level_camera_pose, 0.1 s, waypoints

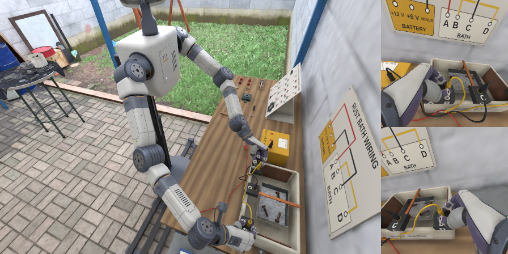R 178 741 224, 46 67 58, 79 0 -62, 1, tips 18 36 124, 16 59 125, 6 45 63, -11 43 56, -22 42 51. L 289 737 485, -9 70 -71, -99 0 13, 0, tips 18 -36 124, 16 -58 126, 7 -45 63, -10 -43 56, -22 -42 51. Base. Camera 891, -4 69 72, 100 5 0
R545685306546567558579500438001t500500500i500500500m500500500r500500500l500500500 L572684371491570429401500513000t500500500i500500500m500500500r500500500l500500500 B500500500

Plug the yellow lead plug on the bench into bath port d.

R545685306545568559579501439007t500495500i500504500r501500500 L572684371490571430401499513007t500506500i499493500m500500501r500500501 B500500499
